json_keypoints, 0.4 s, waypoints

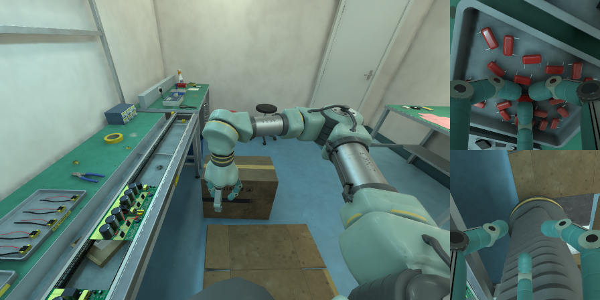R 414 -161 282, 1 0 -100, -92 -39 -1, 44, tips 0 -31 147, 26 15 147, -26 15 147. L 298 698 74, 0 0 -100, -43 90 0, 11, tips 0 13 132, 12 -6 132, -12 -7 132. Base. Head -27 34. Camera 98 0 695, 74 -39 -55, -46 -89 3
{"right": {"points": [413.4, -160.9, 402.0, 443.9, -148.7, 282.2, 384.6, -173.5, 281.9], "thumb": [0.0, -30.5, 146.9], "index": [25.9, 14.9, 146.6], "middle": [-25.9, 14.9, 146.6]}, "left": {"points": [297.9, 697.2, 194.0, 291.1, 711.7, 74.1, 304.5, 683.8, 73.9], "thumb": [0.0, 13.4, 132.1], "index": [12.0, -6.3, 132.2], "middle": [-11.6, -6.6, 131.6]}, "base": [0.0, 0.0, 0.000], "head": [-0.475, 0.594]}

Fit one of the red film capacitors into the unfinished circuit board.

{"right": {"points": [415.3, -158.4, 418.0, 446.5, -136.1, 299.8, 385.8, -157.6, 297.3], "thumb": [0.0, -30.4, 147.0], "index": [26.7, 15.3, 147.1], "middle": [-26.7, 15.3, 147.1]}, "left": {"points": [298.3, 696.1, 229.6, 293.6, 705.7, 109.7, 302.3, 687.7, 109.6], "thumb": [0.0, 10.6, 130.9], "index": [8.4, -4.2, 130.0], "middle": [-8.3, -5.0, 129.8]}, "base": [-0.5, -0.5, 0.000]}
